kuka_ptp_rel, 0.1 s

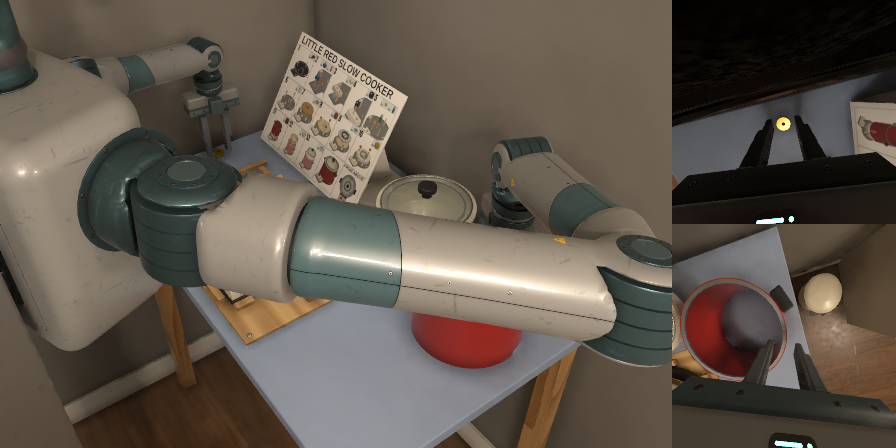R joints 84 71 -99 114 -98 77 -91, 501 -427 181, 0 0 -100, -70 -71 0, 38. L joints 56 33 -53 46 58 -82 71, 729 439 26, 0 0 -100, 90 -43 0, 40. Torso joints 807. Base. Camera -251 -665 961, 62 46 -64, 58 -81 -2

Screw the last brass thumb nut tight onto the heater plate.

L: PTP_REL {A1 -0.06, A2 -0.05, A3 0.01, A4 -0.03, A5 -0.04, A6 0.06, A7 0.01}
